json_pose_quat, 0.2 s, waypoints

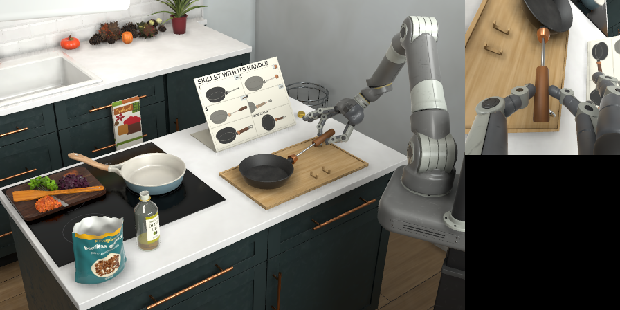R 493 -381 1006, 57 39 -72, 82 -29 49, 20, tips 0 -24 175, 30 95 176, 0 20 177, -30 95 176. Base. Camera -103 1642 2099, 38 -78 -49, -90 -44 0
{"arm": {"position": [0.493, -0.381, 1.006], "rotation": [0.034, 0.713, 0.594, 0.370], "gripper": 0.020, "thumb": [0.000, -0.024, 0.175], "index": [0.030, 0.095, 0.176], "middle": [0.000, 0.020, 0.177], "ring": [-0.030, 0.095, 0.176]}, "base": [0.000, 0.000, 0.000]}

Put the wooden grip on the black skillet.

{"arm": {"position": [0.500, -0.369, 1.003], "gripper": 0.006, "thumb": [0.000, -0.011, 0.171], "middle": [0.000, 0.000, 0.170], "ring": [-0.030, 0.094, 0.176]}}
